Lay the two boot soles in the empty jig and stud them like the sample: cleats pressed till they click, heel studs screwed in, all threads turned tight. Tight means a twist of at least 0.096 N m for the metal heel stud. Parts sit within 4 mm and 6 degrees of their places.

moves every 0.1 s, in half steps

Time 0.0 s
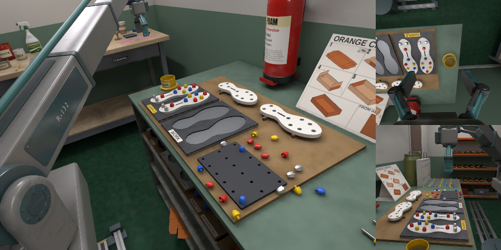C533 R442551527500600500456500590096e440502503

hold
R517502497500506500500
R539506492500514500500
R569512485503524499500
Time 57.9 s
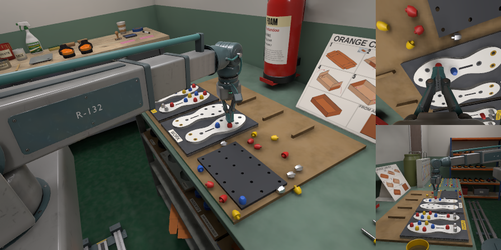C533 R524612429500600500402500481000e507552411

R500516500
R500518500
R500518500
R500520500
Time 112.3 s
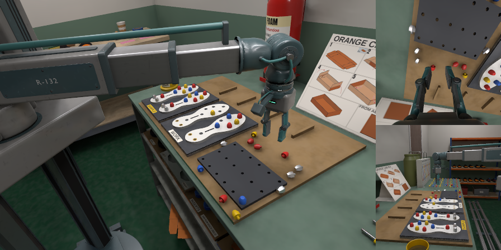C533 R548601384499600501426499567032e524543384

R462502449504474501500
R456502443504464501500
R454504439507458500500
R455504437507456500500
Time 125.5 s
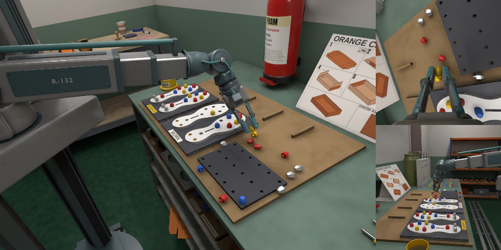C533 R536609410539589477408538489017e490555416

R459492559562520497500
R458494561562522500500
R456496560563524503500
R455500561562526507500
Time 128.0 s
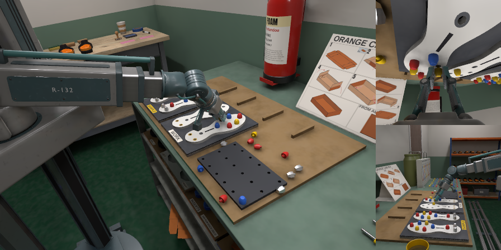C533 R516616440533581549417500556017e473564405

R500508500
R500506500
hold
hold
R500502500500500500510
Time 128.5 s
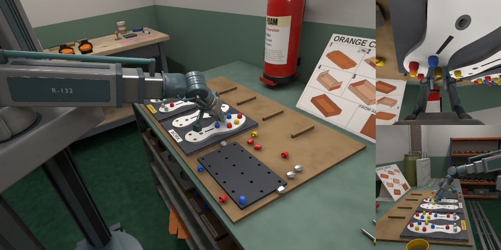C533 R516617440533581549417500556017e474565405

R500502500500500500509
hold
hold
hold
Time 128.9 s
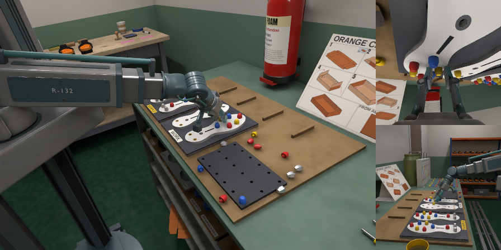C533 R516617440533581549417500556026e474565405

hold
R501498503492500505500
R501490503482500512500
R502482504474500519500
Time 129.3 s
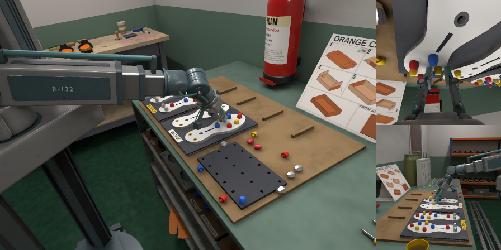C533 R516616440530585544417500556026e475563407

R502478504467500521500
R504476505466500523500
R504476505463500524500
R504482505465500525474
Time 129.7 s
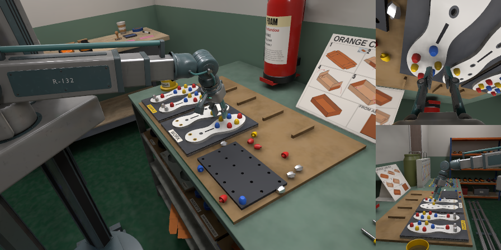C533 R516612441517595526417500556026e482555416

R505490503465500525500
R505498503466500523500
R504502505464500522500
R502504504471500519500
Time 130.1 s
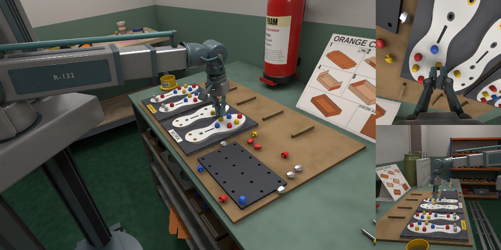C533 R517612441505600508417500556007e491552427

R501502503482500512500
R500504500
R500508500
R500514500
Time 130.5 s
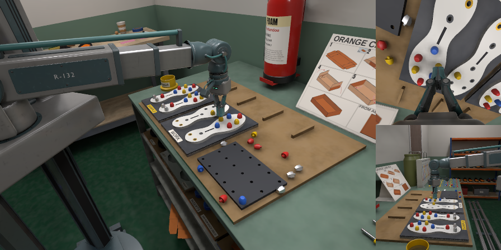C533 R517613442500600500417500556000e494553431

R500518500
R500520500
R500520500
R500526500
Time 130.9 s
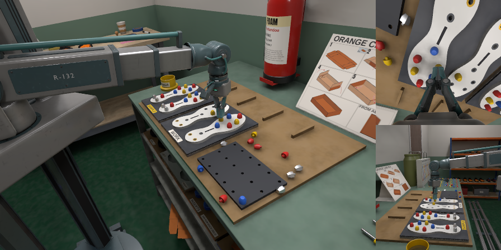C533 R517614442500600500417500556000e494554431

R500532500
R500532500
hold
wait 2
R500514500
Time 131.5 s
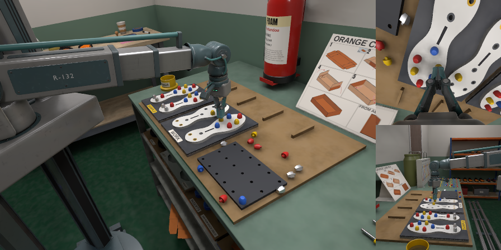C533 R517614442501600501417500556000e494554431

R499496497499500502526
R502478482500500500500
R502464461501500496500
R502456427502498494500
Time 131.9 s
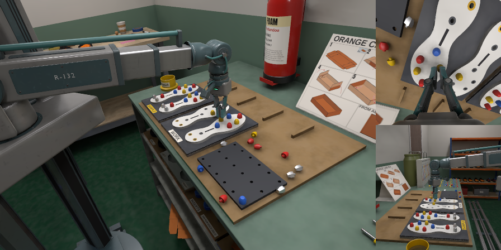C533 R517612439501600500417500556011e494552429

R502462398502498494500
R505472379501498496500
R504480369501498496500
R504486369
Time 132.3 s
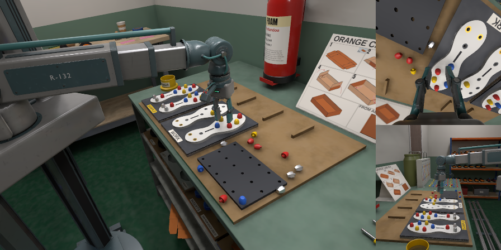C533 R518606423504600501416502555032e492547412

R504490369
R504494369497500498500
R505496367
R505500367
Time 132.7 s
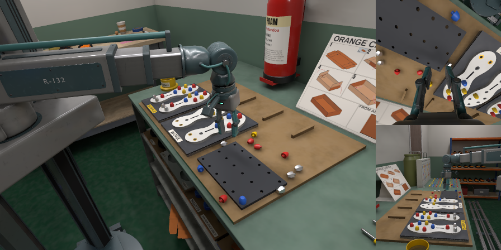C533 R518605400505600501416504554032e491546393

R504504369497502501500
R504508369
R504510369
R504514369498500503500
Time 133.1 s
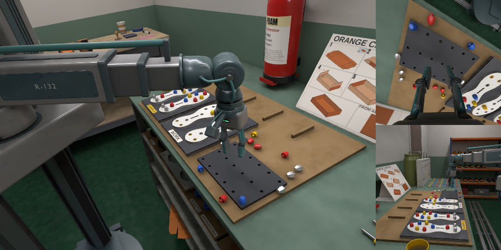C533 R519606375505600501417504555032e492547375

R503520371
R503528385497500505500
R501532403498500506500
R500532433
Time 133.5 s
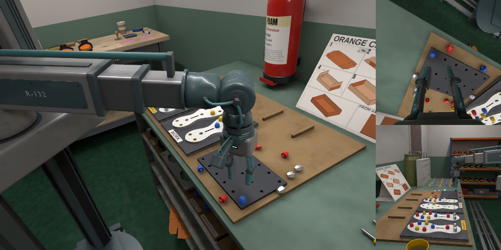C533 R520610354502600500416502555032e494550358

R500528460499502504500
R500520481
hold
hold
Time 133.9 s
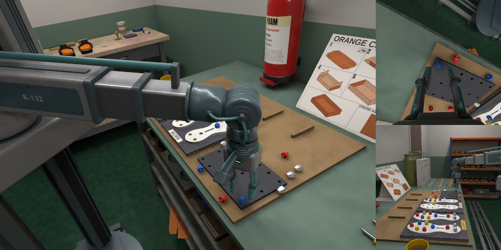C533 R520614349500600500417500555032e495553354

hold
hold
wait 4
R500518500502500501500
R499532502
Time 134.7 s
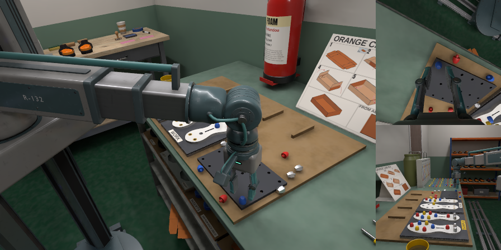C533 R520615349500600500417500555032e495554354

R500540500
R502532501
R500524500
R500516500
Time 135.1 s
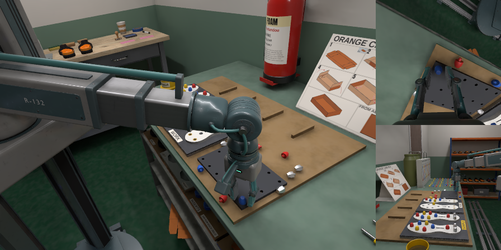C533 R520620349500600500417500555032e496559353

hold
R500504500
hold
R500500500500500500468
hold
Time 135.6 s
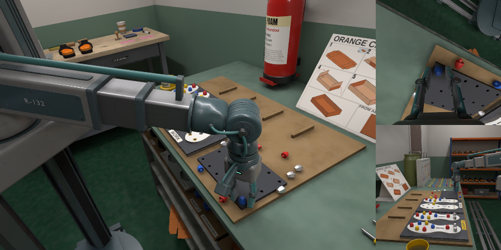C533 R520621349500600500417500555032e496560353

hold
hold
hold
hold
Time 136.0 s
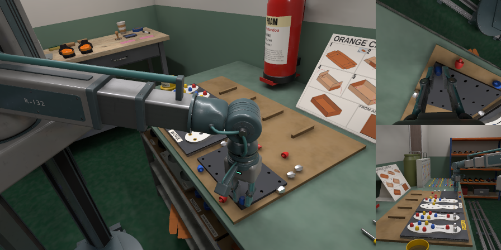C533 R520621349500600500417500555018e496560353

hold
hold
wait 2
R500490500
R499478504
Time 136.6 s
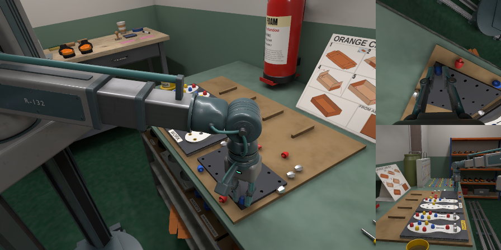C533 R520620349500600500417500555018e496560353

R496468521498502499500
R491464547499506497500
R484466580501512496500
R479472606501516496500
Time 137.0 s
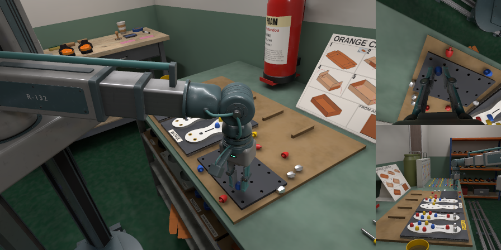C533 R518615358502600500419501559018e493555359

R476478625501518498500
R474482631501520498500
R475486634503520499500
R474490631503520499500
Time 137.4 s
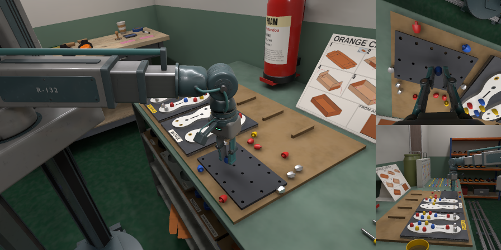C533 R514611380503600500427502568018e488552378

R474494631503518499500
R473496633502518501500
R475496634502518501500
R475496634503520502500
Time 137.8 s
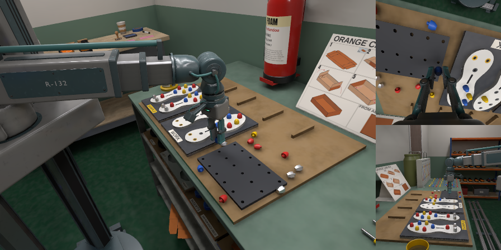C533 R509611403502600500435502576018e484551396

R475498634503518502500
R473500633503518502500
R473502633502518501500
R473502633502520501500
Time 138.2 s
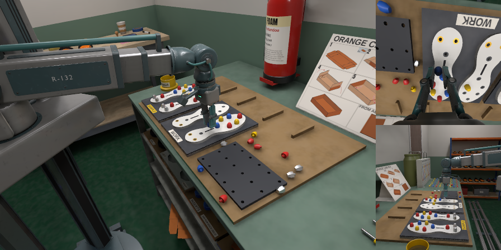C533 R505610426502600500444501583018e481551415

R473504633502520501500
R474506631502520501500
R476510621501518503500
R479512606501516503500
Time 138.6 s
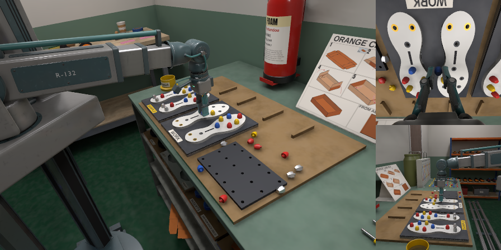C533 R501612448501600500454501589018e478551434

R485514578
R491514551501502503500
R494510527
R498504511
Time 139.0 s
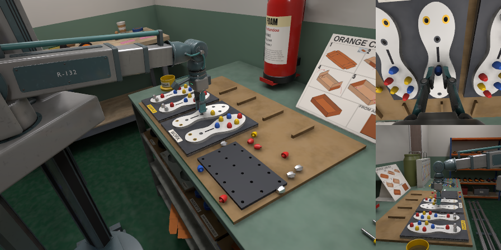C533 R499614457500600500456500590018e478553444

hold
hold
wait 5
R502506501
R503512499
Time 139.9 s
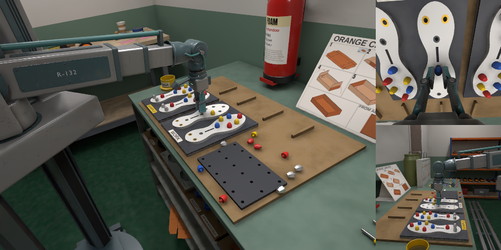C533 R499614457500600500455500589018e478554444

R503514499
R503512499
R502512501
R500512500
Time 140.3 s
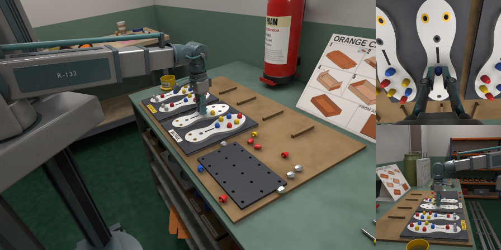C533 R499616457500600500455500589018e479556444

R500510500
hold
hold
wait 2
R500502500500500500510
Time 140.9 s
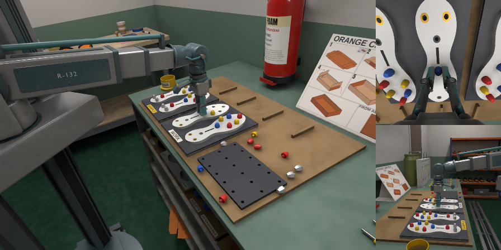C533 R499617457500600500455500589018e479556444

R500502500500500500508
hold
hold
R500494500
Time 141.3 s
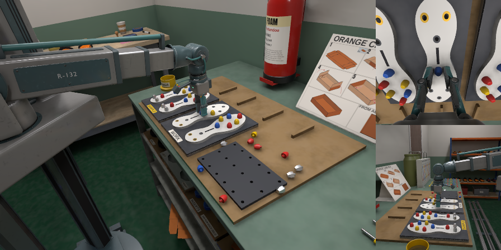C533 R499617457500600500455500589026e479557444

R500482500
R500472500
R500468500
R500474500
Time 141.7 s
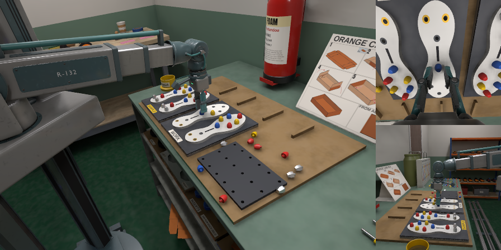C533 R499613457500600500455500589026e479553444

R500484500
hold
hold
R500500500500500500474
hold
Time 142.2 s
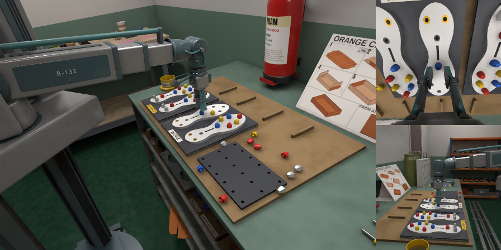C533 R499612457500600500455500589026e478552444

hold
hold
hold
hold
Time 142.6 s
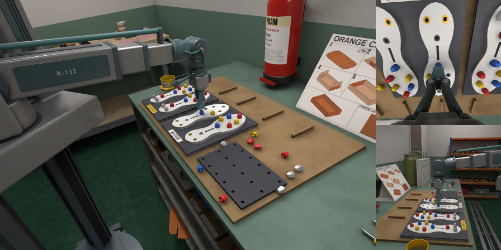C533 R499612457500600500455500589000e478552444

R500504500
R500510500
R500516500
R500520500
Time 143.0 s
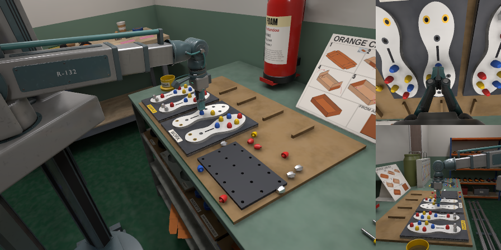C533 R499613457500600500455500589000e478553444

R500520500
R500520500
R500526500
R500530500
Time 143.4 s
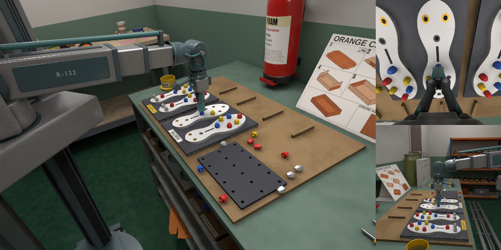C533 R499614457500600501455500589000e479554444

R500532500
hold
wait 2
R500514500
R499496497499500502525
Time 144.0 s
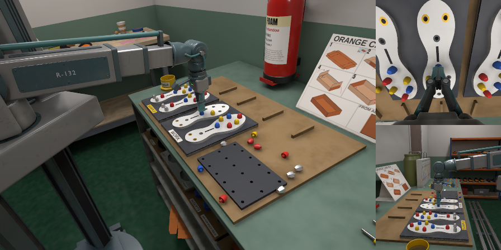C533 R499614457500600501455499589000e479554444

R498480484500502500500
R497466465502502497500
R494458432504504493500
R491464404503506492500
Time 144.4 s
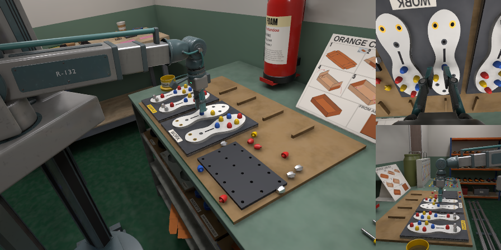C533 R499609450502600502457499590029e477550438

R492474385502508494500
R489482378501510496500
R488490375501510496500
R488494375499510497500
